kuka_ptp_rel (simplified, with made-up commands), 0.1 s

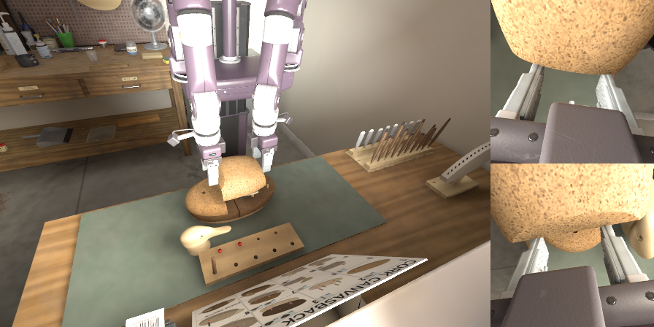R joints 6 14 53 95 -3 16 -92, 378 -225 171, 2 -2 -100, 100 -2 2, 62. L joints -38 38 27 89 -2 28 -51, 379 -51 170, -2 4 -100, -100 1 2, 61. Torso joints 859. Base. Camera 869 -335 644, -69 32 -65, 39 92 4

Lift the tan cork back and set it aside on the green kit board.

R: PTP_REL {A1 0.58, A2 0.82, A3 0.23, A4 -0.48, A5 0.00, A6 -0.58, A7 -0.58}
R: GRIP(60.4)
L: PTP_REL {A1 -0.40, A2 0.86, A3 0.10, A4 -0.66, A5 0.00, A6 -0.31, A7 0.41}
L: GRIP(60.2)
